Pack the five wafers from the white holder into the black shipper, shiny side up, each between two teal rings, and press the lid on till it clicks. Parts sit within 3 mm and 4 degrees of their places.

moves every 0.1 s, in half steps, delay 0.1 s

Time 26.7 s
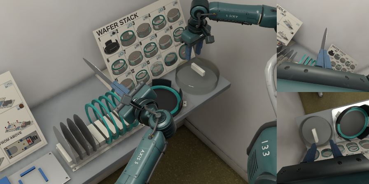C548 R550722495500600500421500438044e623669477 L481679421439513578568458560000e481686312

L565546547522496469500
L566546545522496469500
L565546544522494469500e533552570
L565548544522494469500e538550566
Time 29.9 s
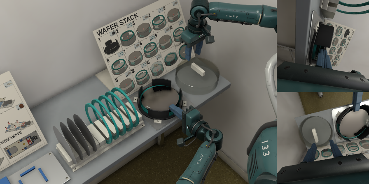C548 R550722495500600500421500438044e624669477 L527748455440512579493401509000e523736346

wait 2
L501500498500500500518
hold
L500500500
hold
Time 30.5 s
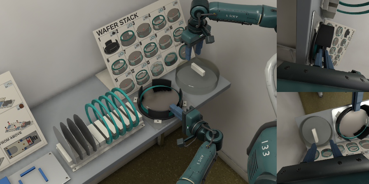C548 R550722495500600500421500438044e624669477 L527748455440512579493401509012e523736346

hold
hold
L500500500498500499500
L500500500491500495500
L497502501484500488500
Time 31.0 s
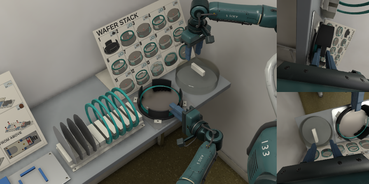C548 R550722495500600500421500438044e624669477 L527748455440512579493401510018e523736346

L496502502478498483500e491488511
L499502502474500481500
L499500502474500481500
L500502500477500484500
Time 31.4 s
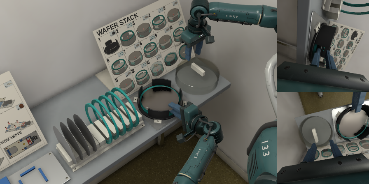C548 R550722495500600500421500438044e624669477 L527749455442531576481405525018e522734348

L500500500480500486500
L499500502484500488500
L500502500487500490500
L504500498491500492500
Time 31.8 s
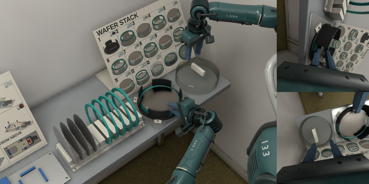C548 R550722495500600500421500438044e624669477 L527749456447548570471412539018e522732351

L506494494494500494500
L511488485494500499500
L514482476495502504500
L516478472495506513500
